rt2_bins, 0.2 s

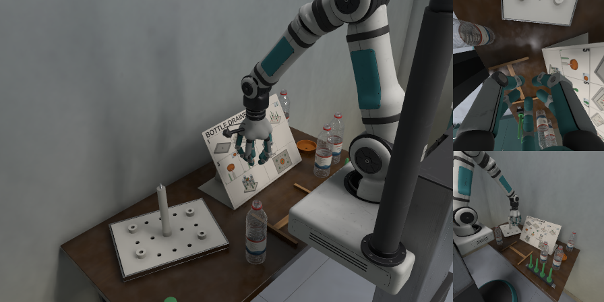R 457 -4 247, 0 1 -100, 32 -95 -1, 32, tips 0 -24 147, 22 -7 147, 14 19 147, -14 20 146, -23 -7 146. Base. Camera -268 843 997, 60 -59 -54, -71 -70 -2

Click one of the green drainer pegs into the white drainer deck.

0 114 96 117 127 127 109 203 128 128 128 128 128 128 128 128 128 128 128 128 128 128 128 128 128 128
